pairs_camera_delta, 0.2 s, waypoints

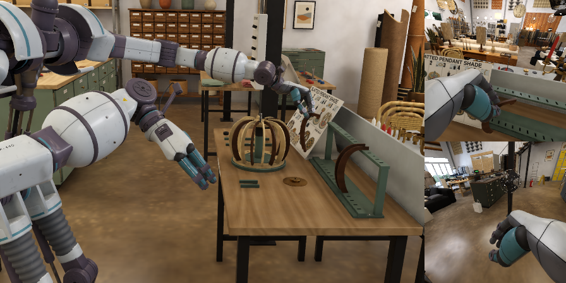R -19 84 1018, 55 75 36, 23 28 -93, 15, tips 21 40 154, 33 75 155, 9 75 155. L 402 -116 1791, 34 92 -22, -84 19 -51, 0, tips 21 -47 153, 29 -68 154, 5 -67 153. Base. Camera 1437, 2 -96 -29

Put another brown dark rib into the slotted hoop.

R: position x=+0 y=+0 z=+0 grip=-1 thumb thumb_x=+0 thumb_y=+0 thumb_z=+0 index index_x=+0 index_y=+0 index_z=+0 | L: position x=-8 y=-13 z=+35 rotation rx=-0.4 ry=+6.8 rz=+1.6 thumb thumb_x=+1 thumb_y=-13 thumb_z=-4 index index_x=+0 index_y=+7 index_z=-3 middle middle_x=+1 middle_y=+6 middle_z=-3 | base forward=+0 left=+0 turn_left=+0.0
